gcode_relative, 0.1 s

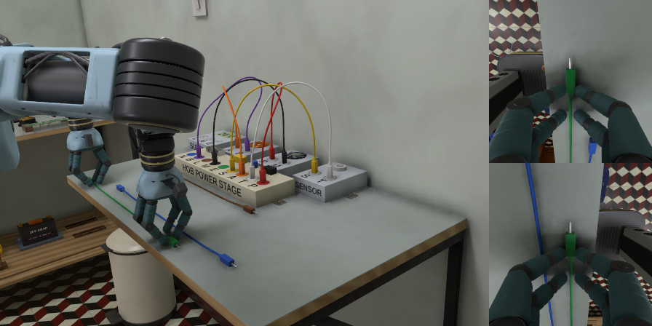R 322 -187 816, 0 6 -100, -100 0 0, 10, tips 18 -13 131, 19 13 131, -19 13 131, -19 -12 131. L 321 233 817, 0 -7 -100, 100 -1 0, 9, tips 18 12 131, 19 -13 131, -19 -13 131, -19 12 131. Base. Camera -4 -941 1199, 54 78 -30, 81 -58 -7

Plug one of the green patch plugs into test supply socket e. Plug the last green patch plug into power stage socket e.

T1 G91 G1 X0.8 Y-0.2 Z4.6 A-0.6 B0.0 C0.0 S9.1
T2 G91 G1 X0.9 Y0.0 Z3.6 A1.0 B0.0 C0.0 S7.4
